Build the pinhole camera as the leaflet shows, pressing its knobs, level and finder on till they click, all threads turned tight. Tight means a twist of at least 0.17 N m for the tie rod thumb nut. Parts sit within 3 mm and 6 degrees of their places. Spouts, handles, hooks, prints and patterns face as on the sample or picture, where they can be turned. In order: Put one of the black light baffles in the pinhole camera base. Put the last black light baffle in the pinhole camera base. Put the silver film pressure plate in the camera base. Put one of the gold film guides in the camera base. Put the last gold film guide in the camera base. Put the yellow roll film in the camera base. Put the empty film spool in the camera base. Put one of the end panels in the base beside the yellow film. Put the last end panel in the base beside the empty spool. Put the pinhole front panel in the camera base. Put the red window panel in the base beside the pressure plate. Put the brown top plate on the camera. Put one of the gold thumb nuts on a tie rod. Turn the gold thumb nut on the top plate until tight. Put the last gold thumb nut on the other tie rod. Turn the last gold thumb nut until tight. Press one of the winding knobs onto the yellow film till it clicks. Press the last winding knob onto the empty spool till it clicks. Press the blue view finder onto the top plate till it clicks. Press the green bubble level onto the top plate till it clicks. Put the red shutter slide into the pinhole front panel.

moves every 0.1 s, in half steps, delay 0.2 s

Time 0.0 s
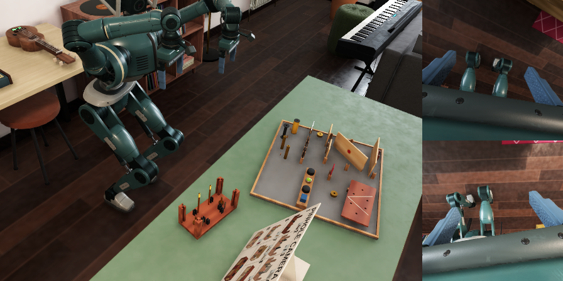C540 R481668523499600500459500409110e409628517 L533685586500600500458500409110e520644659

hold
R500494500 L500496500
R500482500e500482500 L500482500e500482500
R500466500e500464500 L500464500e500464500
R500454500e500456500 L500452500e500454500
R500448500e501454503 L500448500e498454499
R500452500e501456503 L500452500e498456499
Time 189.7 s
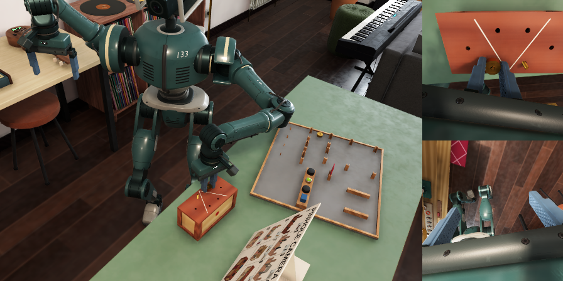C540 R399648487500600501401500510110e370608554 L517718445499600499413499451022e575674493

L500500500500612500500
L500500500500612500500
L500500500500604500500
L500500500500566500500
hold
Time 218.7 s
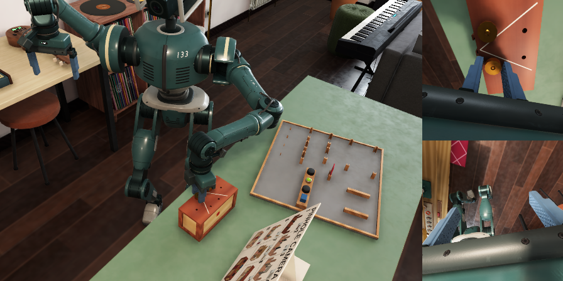C540 R399648487500600501401500510110e370608554 L509717435499600499558500418030e564671487

L500500500500388500500
L500500500500388500500
L500500500500388500500
L500502500501388498500
L500502500501388498500
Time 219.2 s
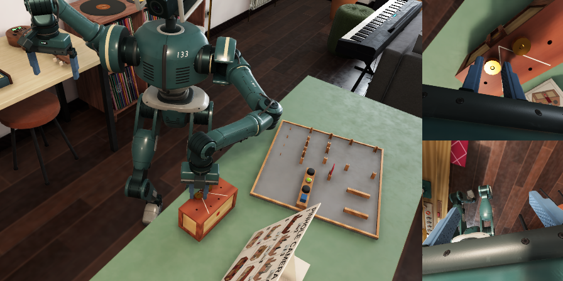C540 R399648487500600501401500510110e370608554 L509717435499600500600501509030e563672487

L500500500500390500500
L500498500500388500500
L500500500501388498500
L500500500501388498500
L500500500498388499500
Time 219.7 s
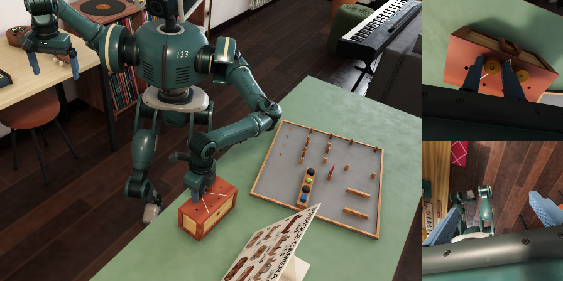C540 R399648487500600501401500510110e370608554 L509717435499600500542501591030e563673487

L500500500498404499470
L500500500500482500500
L500500500502564501500
L500500500502604501500
L500500500500612500500
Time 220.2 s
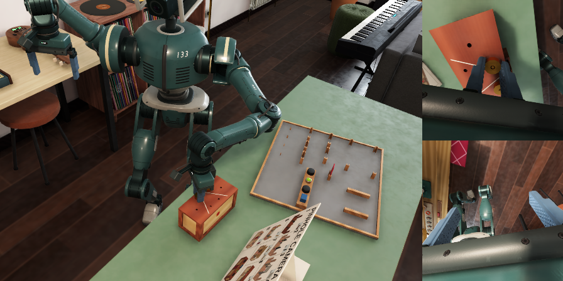C540 R399648487500600501401500510110e370608554 L509717435499600499468500595023e563675487

L499500502500612500500
L499500502502612501500
L499500502502612501500
L499500502500612500500
L499500502500612500500
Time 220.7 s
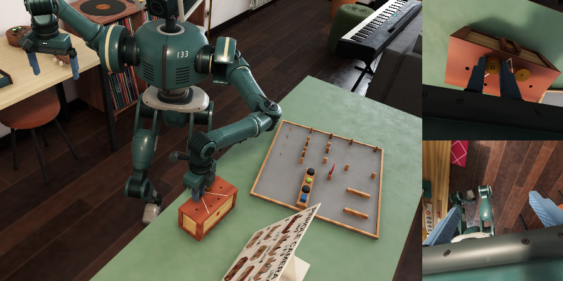C540 R399648487500600501401500510110e370608554 L509717435499600500563501577022e563673487

L500500500502612501500
L500500500502612501500
L500500500499612502500
L502500501499612502500
L502500501500612500500
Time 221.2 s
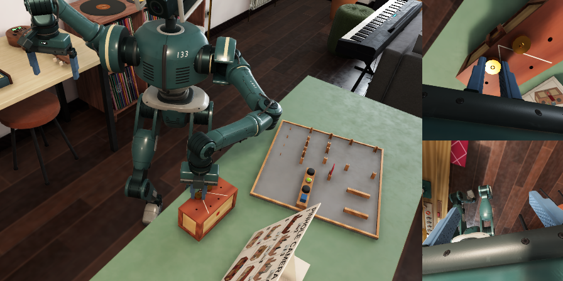C540 R399648487500600501401500510110e370608554 L509717435500600500599500484022e563672487

L502500501500610500500
L502500501502610501500
L502500501502612501500
L500500500500612500500
L500500500500612500500
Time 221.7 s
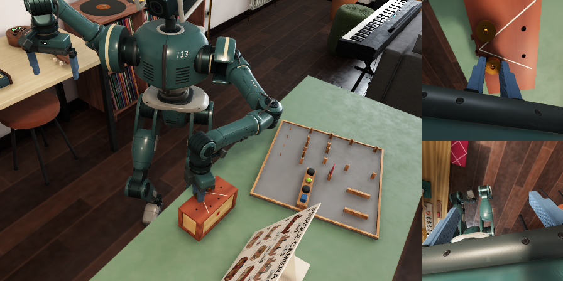C540 R399648487500600501401500510110e370608554 L509717435499600499537500407022e563671487

L501500498500612500500
L501500498502612501500
L501500498502612501500
L500500500500612500500
L500500500500612500500
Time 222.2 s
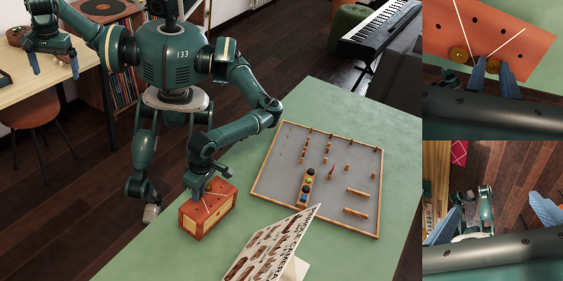C540 R399648487500600501401500510110e370608554 L509717435499600500438499421022e564670487

L501500498500612500500
L501500498500612500500
L501500498500612500500
L500500500500604500500
L500500500500566500500
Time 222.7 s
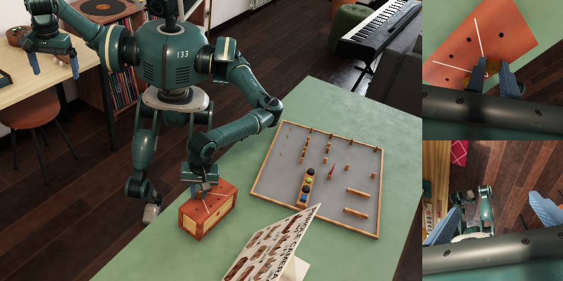C540 R399648487500600501401500510110e370608554 L509717435499600500401499514022e564669487

hold
hold
hold
L498500499500454500510
L498500499500408500508
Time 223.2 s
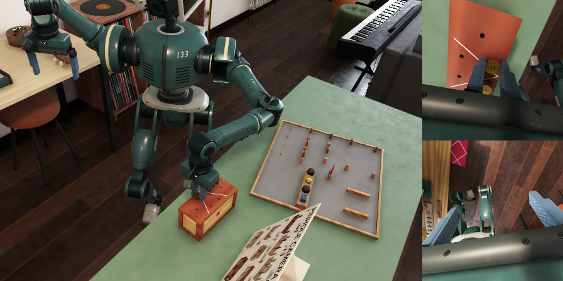C540 R399648487500600501401500510110e370608554 L509717435500600499420500560022e564669487

L500500500500390500500
L500500500500388500500
L500500500500388500500
L500500500500388500500
L500500500500388500500
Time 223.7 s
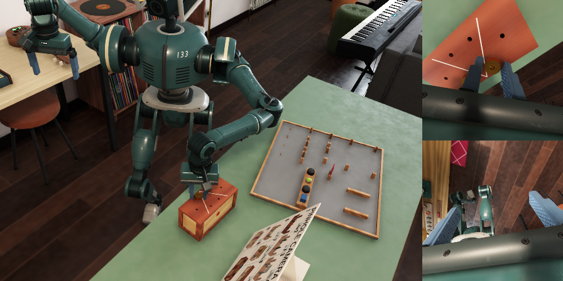C540 R399648487500600501401500510110e370608554 L509717435499600499401499489030e564670487

L500500500500388500500
L500500500500388500500
L500500500500388500500
L500502500500390500500
L500500500500390500500e502498501
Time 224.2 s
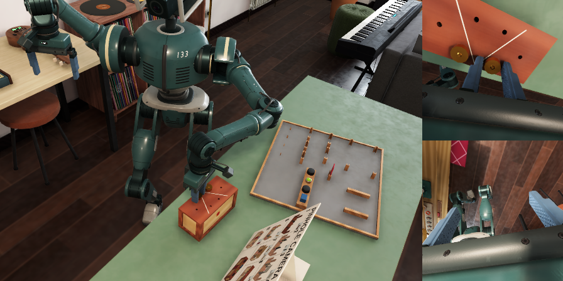C540 R399648487500600501401500510110e370608554 L509717435499600500459499409030e563671487

L500500500501388498500
L500500500501388498500
L500500500500388500500
L502500501498388499500
L502500501498388499500
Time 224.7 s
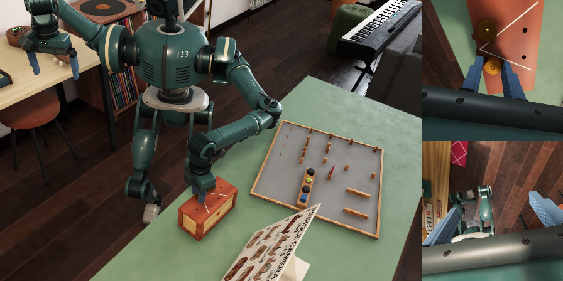C540 R399648487500600501401500510110e370608554 L509717435499600500558501419030e563671487

L500500500500388500500
L500500500500390500500
L500500500501390498500
L500500500501388498500
L498500499500388500500
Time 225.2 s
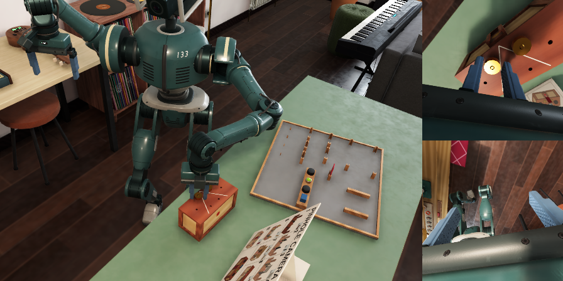C540 R399648487500600501401500510110e370608554 L509717435499600499600501509030e563672488

L500500500500388500500
L500500500500388500500
L500500500500388500500
L500500500500388500500
L500500500501388498500
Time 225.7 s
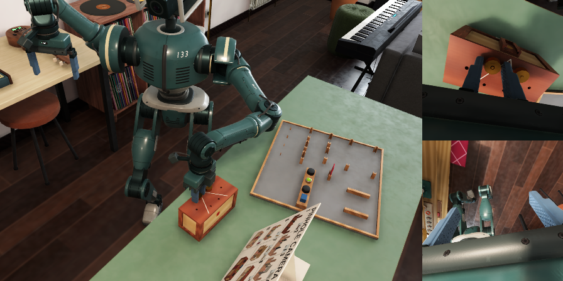C540 R399648487500600501401500510110e370608554 L509717435499600500542501591030e563674487

L500500500501404498470
L500500500500482500500
L500500500499564502500
L500500500500604500500
L500500500500612500500
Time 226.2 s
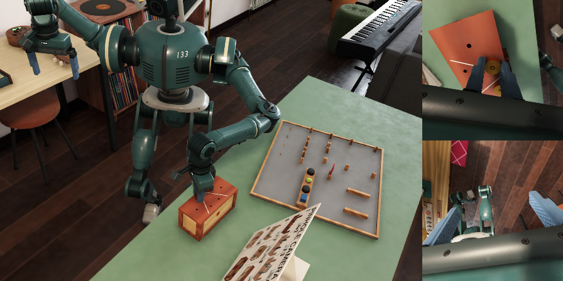C540 R399648487500600501401500510110e370608554 L509717435499600500469500595023e562675487

L500500500500612500500
L500500500500612500500
L500500500502612501500
L500500500502612501500
L500500500499612502500
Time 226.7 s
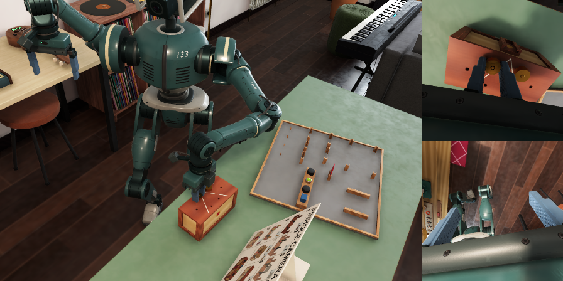C540 R399648487500600501401500510110e370608554 L509717435500600499563501577022e563673487

L500500500499612502500
L500500500500612500500
L500500500502612501500
L500500500502612501500
L500500500500612500500
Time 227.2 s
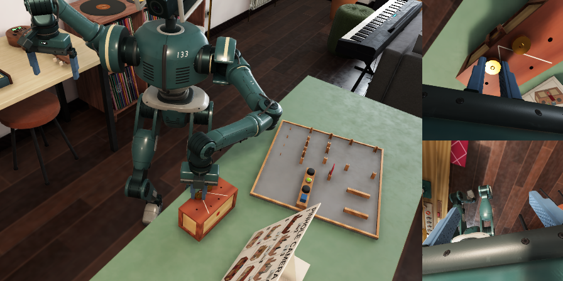C540 R399648487500600501401500510110e370608554 L509717435500600499599500484022e563672487

L500500500499610502500
L500500500501612503500
L500500500502612501500
L500500500500612500500
L500500500500612500500
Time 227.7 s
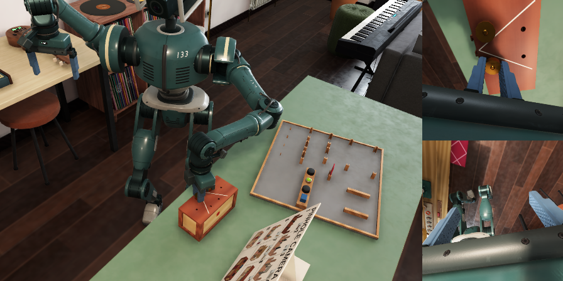C540 R399648487500600501401500510110e370608554 L509717435499600499536500407022e563671487

L500500500502612501500
L500500500502612501500
L500500500500612500500
L500500500500612500500
L500500500500612500500
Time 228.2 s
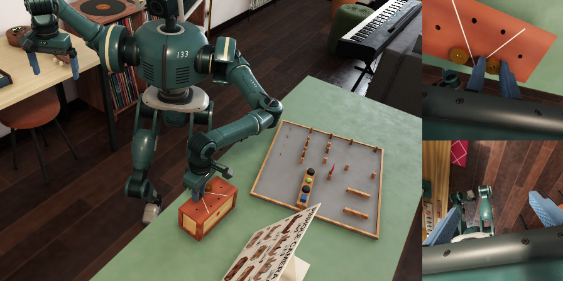C540 R399648487500600501401500510110e370608554 L509717435499600499437499422022e564670487

L500500500500612500500
L500500500502612501500
L500500500502612501500
L500500500500604500500
L500500500500566500500
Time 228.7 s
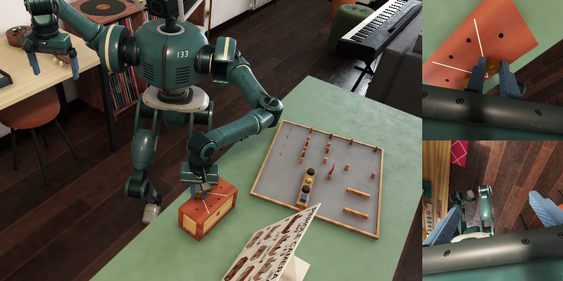C540 R399648487500600501401500510110e370608554 L509718435499600500401499515022e564669487

hold
hold
hold
L500500500500454500510
L500500500500408500508
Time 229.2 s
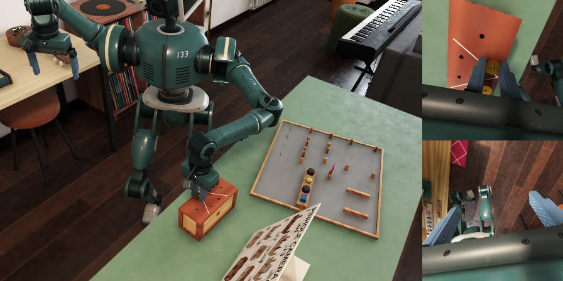C540 R399648487500600501401500510110e370608554 L509718435500600500420500560022e564669487

L500500500500390500500
L500500500500388500500
L500500500500388500500
L500500500500388500500
L500500500500388500500
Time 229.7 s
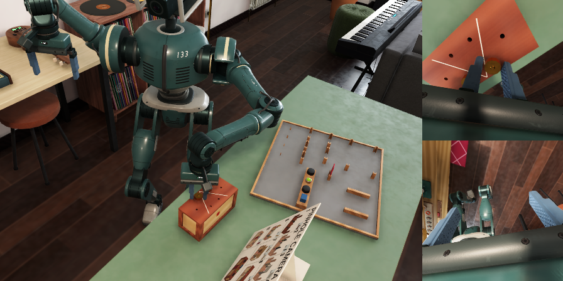C540 R399648487500600501401500510110e370608554 L509717435499600500401499490030e564670487

L500500500500388500500
L500500500500388500500
L500502500500388500500e502498501
L500502500500388500500
L500500500501388498500
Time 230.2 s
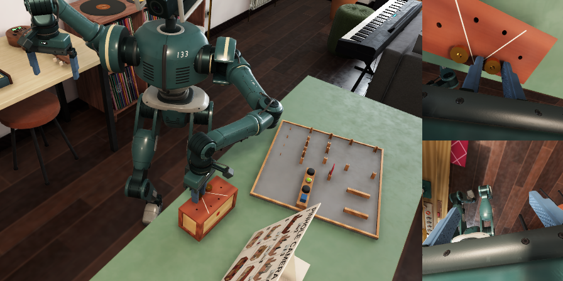C540 R399648487500600501401500510110e370608554 L509717435499600500459499409030e563671487

L499500502501388498500
L500500500500388500500
L500500500498388499500
L500500500498388499500
L500500500500390500500
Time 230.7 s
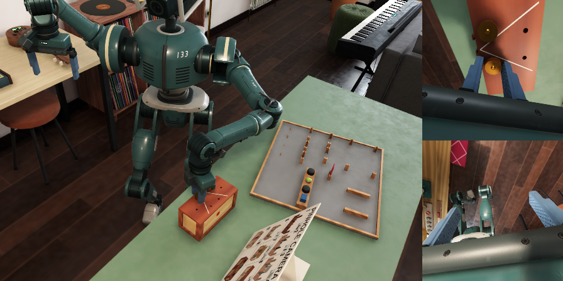C540 R399648487500600501401500510110e370608554 L509718435499600500558501419030e563671487

L500500500500388500500
L500500500501388498500
L500500500501388498500
L500500500500388500500
L500500500500388500500
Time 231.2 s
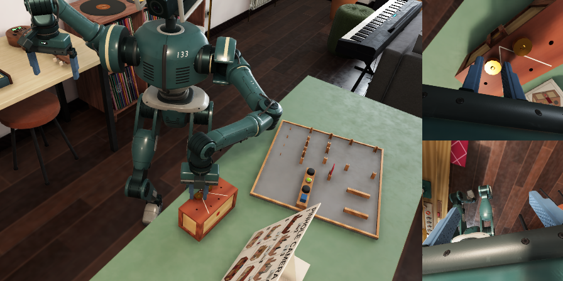C540 R399648487500600501401500510110e370608554 L509718435499600500600501509030e563672487

L500500500500388500500
L500500500500388500500
L500500500500390500500
L500500500501390498500
L500500500501388498500
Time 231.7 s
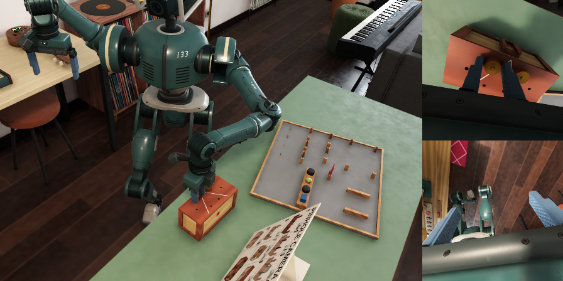C540 R399648487500600501401500510110e370608554 L509718435499600500542501591030e563674488

L500500500500402500470
L500500500500480500500
L500500500500564500500
L500500500500604500500
L500500500500612500500
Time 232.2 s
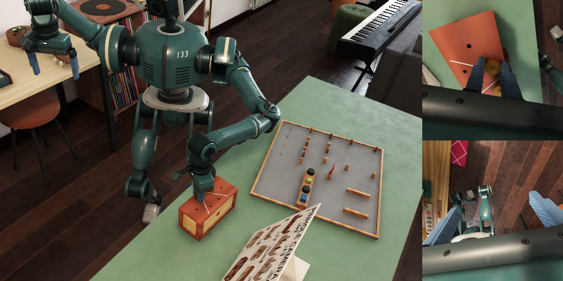C540 R399648487500600501401500510110e370608554 L509718435499600500468500595023e562675487

L500500500499612502500
L500500500499612502500
L500500500500612500500
L500500500500612500500
L500500500500612500500
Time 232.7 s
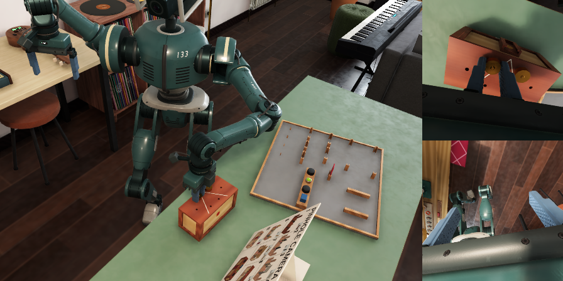C540 R399648487500600501401500510110e370608554 L509718435499600500563501578022e563674487

L500500500500612500500
L500500500500610500500
L500500500502610501500
L500502500502612501500
L500502500499612502500
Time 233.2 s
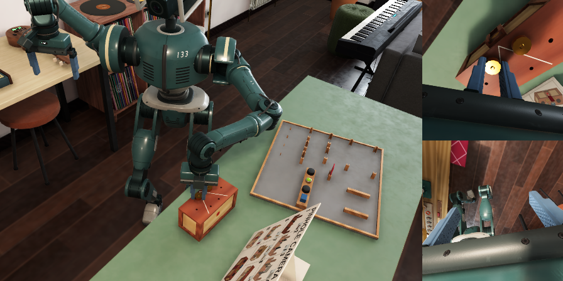C540 R399648487500600501401500510110e370608554 L509718435500600499599500485022e563672487

L500504500499612502500
L500506500502612501500
L500508500502612501500
L500508500500606500500
L500508500500580500500
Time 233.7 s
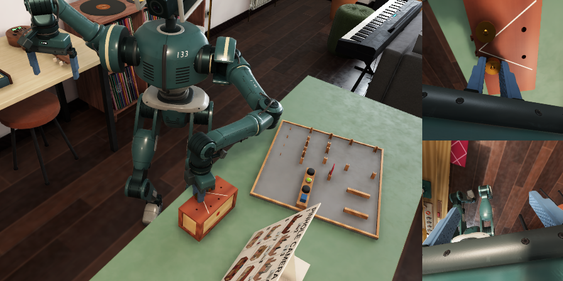C540 R399648487500600501401500510110e370608554 L509718435499600499537500407022e563671487

L500508500502554501500
L500508500502540501500
L500508500500538500500
L500508500500536500500
L500508500500536500500
